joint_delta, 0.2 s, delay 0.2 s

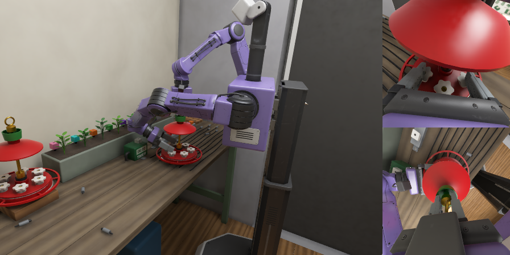R joints 160 3 45 114 -1 -65 132, 366 -9 1051, 0 0 -100, -87 -49 0, 25. L joints 93 1 45 58 31 -118 86, 398 0 879, -86 -22 -47, -25 97 0, 94. Torso joints 741. Base. Camera -5 1071 1381, 26 -91 -33, -95 -30 5

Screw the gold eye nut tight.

R578411438497650521815493 L497498498497495505496500 B500500500
